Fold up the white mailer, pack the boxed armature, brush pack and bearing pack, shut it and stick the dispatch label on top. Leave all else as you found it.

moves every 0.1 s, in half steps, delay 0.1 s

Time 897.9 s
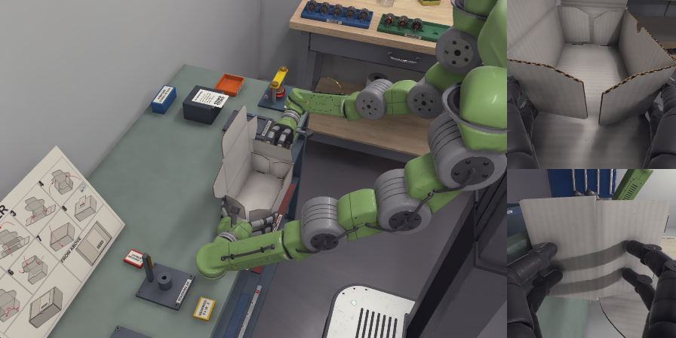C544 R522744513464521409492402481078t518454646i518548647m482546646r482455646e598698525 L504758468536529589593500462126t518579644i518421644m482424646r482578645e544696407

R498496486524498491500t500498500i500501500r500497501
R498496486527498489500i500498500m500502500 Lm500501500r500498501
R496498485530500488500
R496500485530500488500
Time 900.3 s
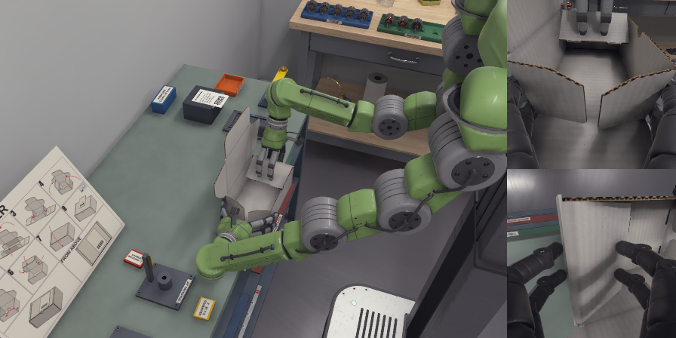C544 R519751504491597478464476410055t518462647i518533646m482534646r482462647e600696502 L504758468536528589593500462126t518578644i518422645m482426646r482577645e544695407

R502512501523500489500t500507499r500510499 Lt500496502i500506503m500507503r500493503
R504514502520500492500 Lt500498501i500502501m500505502r500495502
R504514502516500494500t500504500i500495499r500508499 Lt500499500i500501500m500504501r500497501
Rt500508499i500491498m500492499r500512498 Li500501500m500503501r500498501
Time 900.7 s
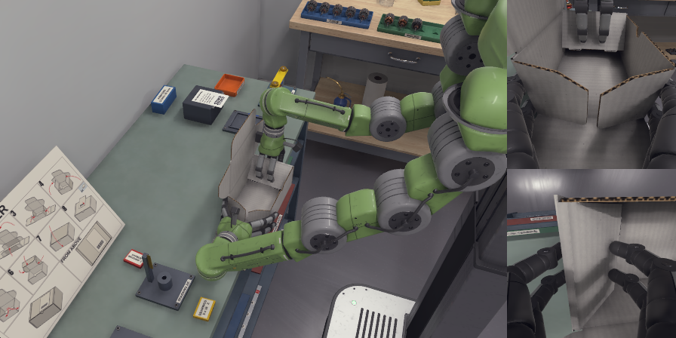C544 R519754505497600491463491408043t518467646i518527645m482527645r482467646e598696501 L504758468536528589593500462126t518578645i518424645m482426646r482576645e544695407

Rt500509499i500490499m500491499r500513498 Lm500502501r500499501
R503502499t500510498i500489498m500490498r500514497 Lt500499501i500501501m500501501r500499501
Rt500510498i500490498m500490498r500516497
Rt500509498i500491498 Lm500501500r500498500
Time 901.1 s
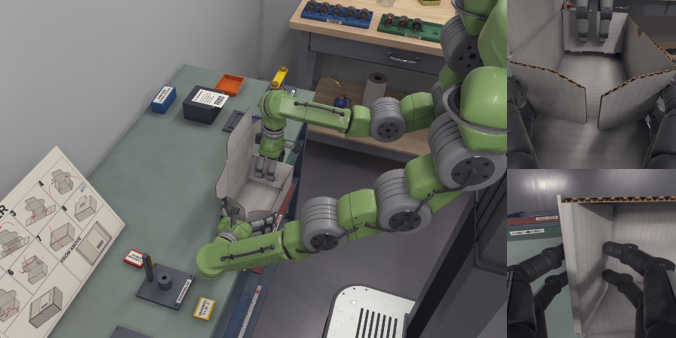C544 R520755506498600494463494407028t518474645i518518644m482518644r482473645e598696500 L504758468536529589593500462126t518579644i518421644m482424646r482578645e544695407

R500500496500500500500t500509498r500514497 Lr500498500
R501504498505498498500t500503500i500499500m500501501r500508499 Lr500499500
R502508501508498497500t500504499i500499500m500501501r500509498 Lm500503501r500498501
R502512501511500496500t500509497i500492497m500493498r500516495 Lt500493503i500509504m500508503r500492503
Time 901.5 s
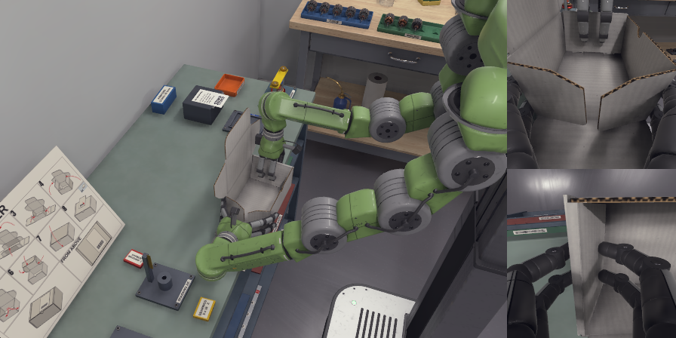C544 R520755506499600498463498407022t518477645i518515644m482516644r482477645e597696499 L504758468536528589593500463126t518580644i518420644m482424645r482578644e544695407

R505514504509500495500t500510497i500490496m500488495r500517494 Lt500489504i500515506m500513505r500486505
R504512506506500496500t500514496i500484494m500483493r500521493 Lt500492503i500513505m500511504r500489504
R504512506504500500500t500512497i500486496m500486495r500520494 Lt500495502i500507503m500509503r500492503
R504510506504500500500t500512497i500488497m500489497r500519494 Lt500497501i500503501m500506502r500495502
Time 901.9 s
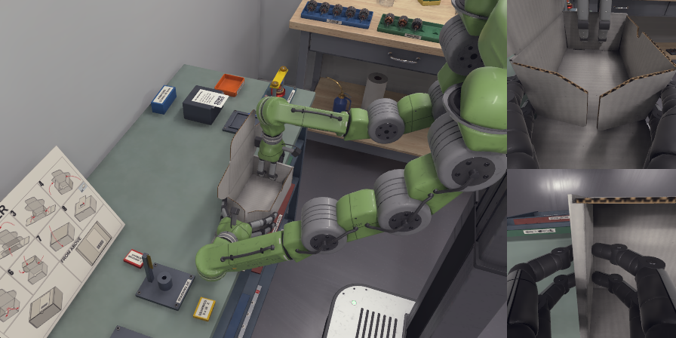C544 R520757508502600504463505407004t518486643i518507641m482506641r482486642e597696499 L504758468536528589593500462126t518577645i518424645m482426646r482576645e544695407

R506512507t500511497i500488496m500488496r500519494 Lt500498501i500502501m500504502r500496502
R506512510501498498500t500511496i500485494m500485493r500519492 Lt500499500i500502501m500504501r500498501
R508514511t500511495i500484492m500483491r500520491 Lm500503501
R508514511t500511495i500482491m500482490 Lt500499500i500502501m500502501r500499500
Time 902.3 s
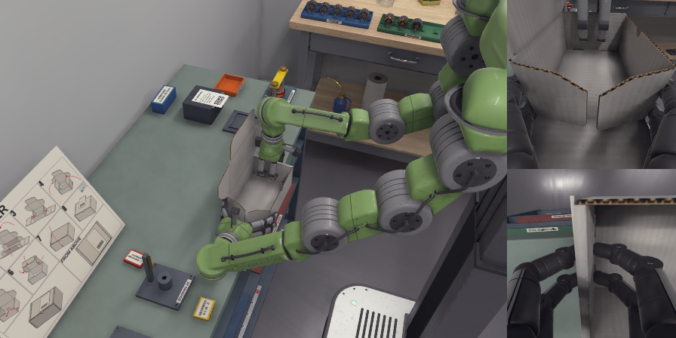C544 R521757509502600506463506407003t518488643i518508642m482507642r482488643e596696499 L504758468536528589593500463126t518577644i518423645m482425646r482576645e544695407

R508514511t500512495i500481491m500481490r500521490 Lt500500501
Rt500513494i500480490m500480489r500522489 Lm500501501r500499501
Ri500479489m500479488r500523488 L502498501r500499501
Rt500514493i500478489m500477487r500524488 Lt500499500m500501500
Rt500515492i500477488m500476486r500525487 Lr500499500
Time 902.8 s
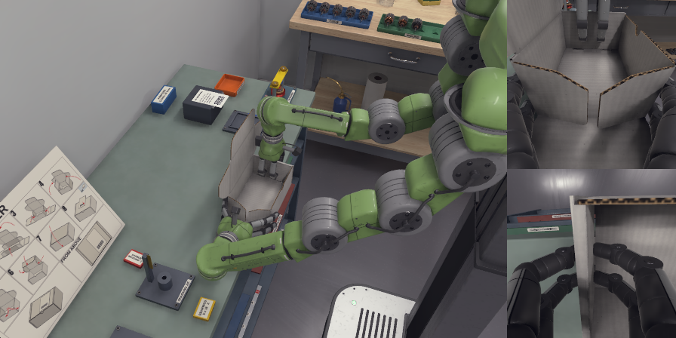C544 R521757510502600506463506407003t518488643i518507642m482507642r482488643e596696499 L504758468536528589593500462126t518578644i518423645m482425646r482577645e544695407

Rt500516492i500476487m500475485r500526486
hold
R508512506t500517491i500474485m500473483r500528485 Lt500497501i500503501m500505502r500496502
Rt500518490i500473484m500472482r500529484 Lt500488504i500516505m500519505r500481506
Rm500471481r500530483 Lt500477507i500533508m500536507r500464508
Rt500519489i500472483m500471480r500531482 Lt500470506i500544506m500548505r500452506
Rt500520489i500471482m500470479r500532481 Lm500548505r500452506
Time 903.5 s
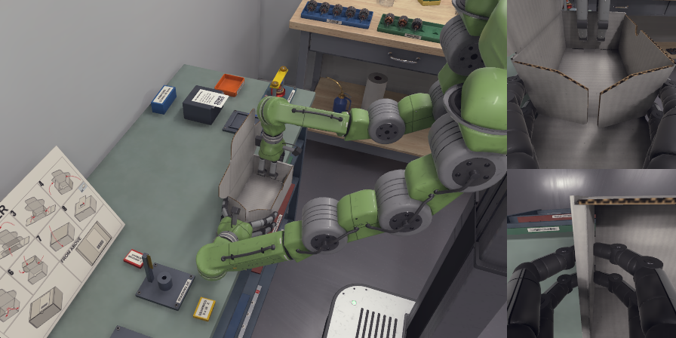C544 R521757510502600506463506407003t518488643i518507642m482507642r482488643e597696499 L504758468536528589593500462126t518574646i518428646m482428647r482575646e544695407

Lt500471506
Lm500549505
hold
Li500540506m500548505
hold
hold
R501500503500500500500
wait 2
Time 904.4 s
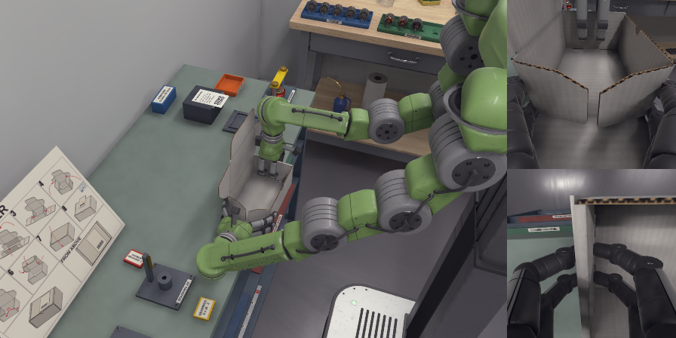C544 R521757510502600506463506407002t518488643i518507642m482507641r482488643e596696499 L504758468536528589593500462126t518574646i518428646m482428647r482574646e544696407

Lt500472506i500539506r500452506
hold
R503498499
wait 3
Rt500516492i500476487m500474484r500526486 Li500538506m500549505r500451506
Rt500506497i500490496m500489495r500511496
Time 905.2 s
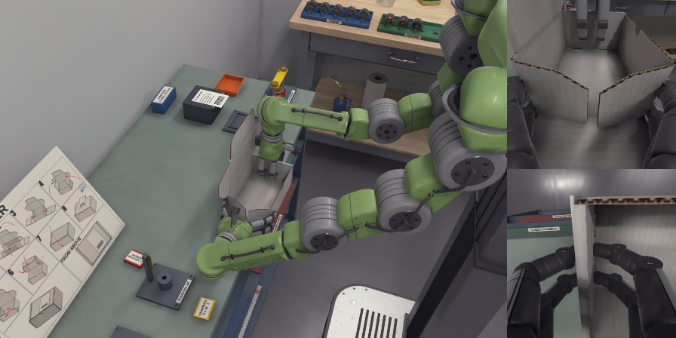C544 R521757510502600506463506407003t518488643i518507642m482507642r482488643e597696499 L504758468536528589593500462126t518574646i518428646m482428647r482574646e544696407

R502500501t500501500i500499500m500499500r500501500
R504504500498500510500
R508508502494500522500
R511502501500500529500
R510492498509500533500 Li501537506m501550504r501451505
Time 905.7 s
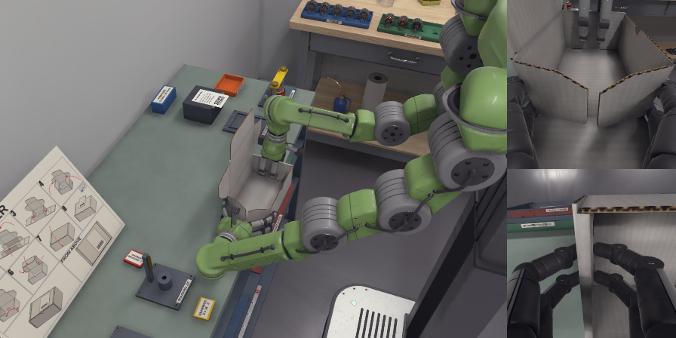C544 R521758510492600504463500407006t518487644i518509643m482508643r482486644e601698499 L504758468536528589593500462126t518574646i518428646m482428647r482574646e544696407

R508482497514500535500i500497499r500504499
R507478499514500535500t500503498m500496498
R505480498514500535500t500504498i500496498m500495498r500505498
R505482498514500535500i500495498
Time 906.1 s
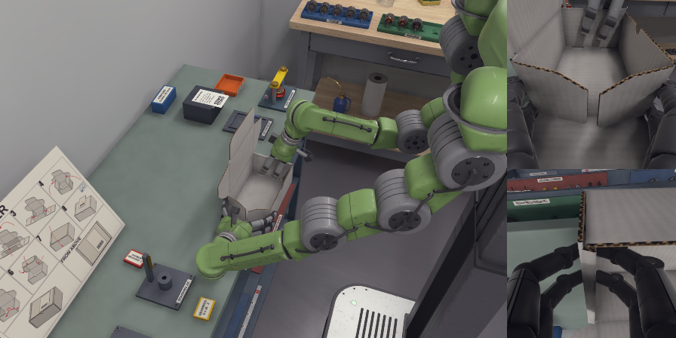C544 R521754510464592514463500407006t518487644i518509643m482509643r482487644e621705496 L504758468537528589592500462126t518574646i518428646m482428647r482574646e544695407

R504480500514500535500t500504498m500494497r500505498
R504482500514500535500t500505498i500494498m500493497r500505498 Li501537506m501551504r501450505
R504484500514500535500r500505498
R505484498514500535500t500505498i500494497m500492496r500505498
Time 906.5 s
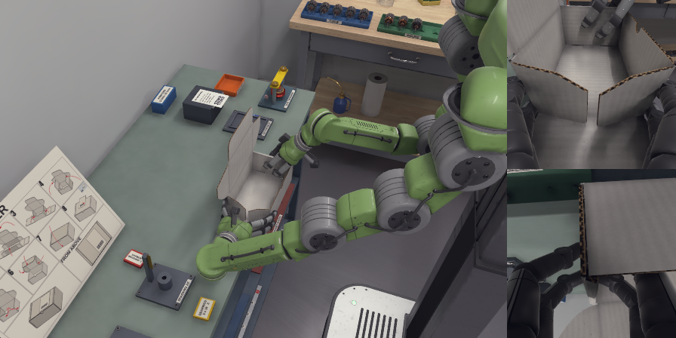C544 R521751510445580522463500407005t519487643i518508643m482509643r482487644e631707496 L504757468536527589593500462126t518574646i518428646m482428647r482573646e544695407

R505484498514500535500t500506498i500493497m500491495r500505498
R507486499513500533500m500490495r500505498
R508486497512500530500i500493497m500489495
R508486497511500527500i500492496m500489494 Lt500473506i501536506m501552504r501450505
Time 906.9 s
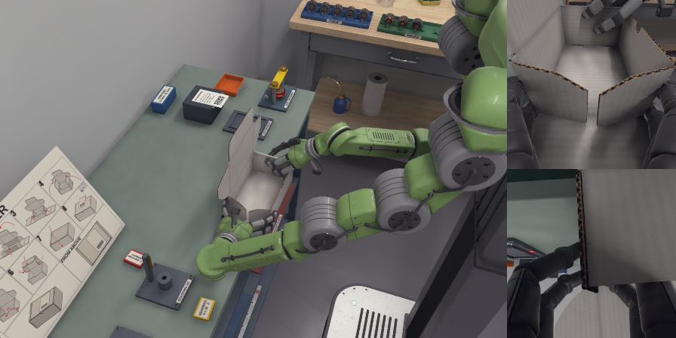C544 R521747510426560530463501407005t519487644i518508643m482509643r482488643e645709497 L504757468537527589592501462126t518574646i518428646m482428647r482573646e544695407

R509488500509500524500t499507497m500488494
R509488500508500521500i500492496r500506498
R505494498m500490495r500503499
R504502500t500508496i500491495r500501500
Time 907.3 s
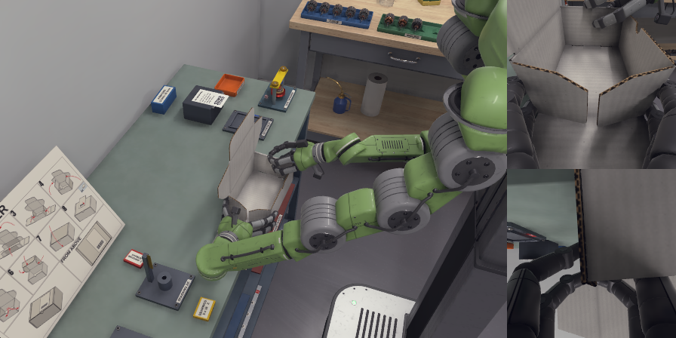C544 R522744510418548533463500407005t518487644i518508643m482504641r482491642e650710498 L505758468537527589592500461126t518574646i518428646m482428647r482573646e544695407

R504508500m500493497r500499501
R504510500i500490495m500494497r500498501 Lt499474506i501535506m501553504r501449505
R503508499r500499500
Rt500509496i500490495
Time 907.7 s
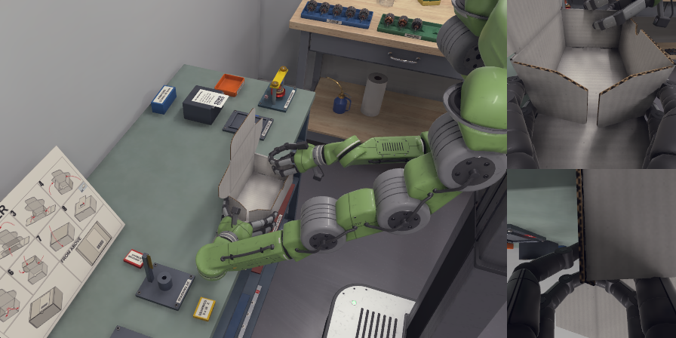C544 R522746509418548533463500407004t518487644i518508643m482503640r482489644e650710498 L504758468537528589592501461126t518574646i518428646m482428647r482573646e544695407

Rm500496498
R504498502t500509495
Rt500510495i500489494m500497498 Li501534506m501554504r501449505
Rm500497499 Lt500479505i501527506m501543506r501459506
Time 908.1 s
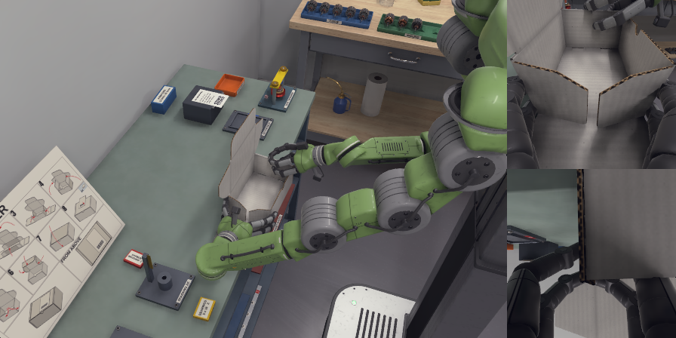C544 R522746510418548532463500407004t519487643i518508643m482504640r482489643e650710498 L504758468537528588592501461126t517574646i518428646m482427647r482574646e544695407

Rt500510495m500498499 Lt500492502i500510503m500516504r500485504
Lt500501500i500500501m500499500r500501500
Rt500511495i500488494 Lt500501500i500499500
Rm500499500 Lt500501501i500499501m500498500r500501501
Rt499511494i500488493 Lt500501500i500499500m500499500r500501500
Rt499512494m500500501 Lt500502499i500498499m500497499r500502499
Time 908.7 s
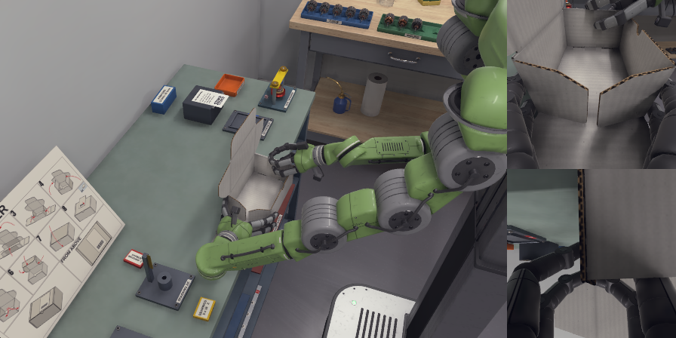C544 R522746510418548533463500407004t519488643i518508643m482504640r482489643e650710498 L504758468536529589592500462126t517578645i518423645m482424646r482577645e544695407

Ri500487493 Li500499499r500502498
Lt500501499m500499499
Rt500512494m500501501
Li500502501
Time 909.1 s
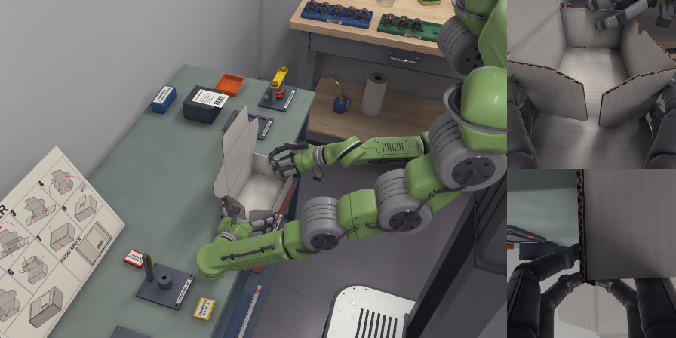C544 R522746510418548533463500407004t518488643i518508642m482504641r482489643e650710498 L504758468536529589593500462126t517580643i518420644m482422645r482579644e544695407

Ri500486493 Lt500499500r500499500
Rt500513494m500501501 Li500503502r500499501
Rt500513493m500502501 Lt501498501i500503501m500501500
Ri500485492 Lt501494503i500509504m500507503r500493503
Rm500502501 Lt501490505i500516506m500514505r500486505
